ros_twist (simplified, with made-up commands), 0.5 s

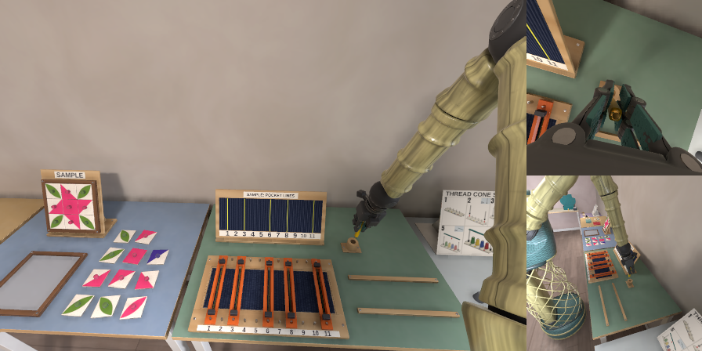R 663 -498 155, 30 -6 -95, -20 -98 0, 13. Base. Camera 138 -14 833, 80 -14 -59, -17 -99 0

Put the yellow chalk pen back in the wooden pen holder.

twist: {linear: {x: 0.011, y: -0.012, z: -0.068}, angular: {x: 0.00, y: 0.00, z: -0.01}}
gripper: {position: 0.000}
cmd_vel: {linear: {x: 0.000, y: 0.000}, angular: {z: 0.000}}
